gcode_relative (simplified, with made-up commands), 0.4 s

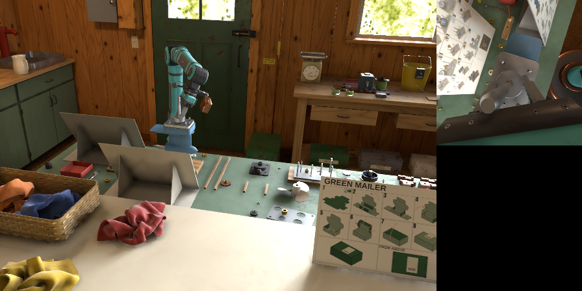R 569 189 292, 22 -37 -90, -86 -50 -1, 55. Base. Camera 2323 780 967, -89 -20 -41, -22 97 2

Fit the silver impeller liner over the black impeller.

G91 G1 X-0.1 Y0.0 Z-4.7 A0.0 B0.0 C0.0 S45.2
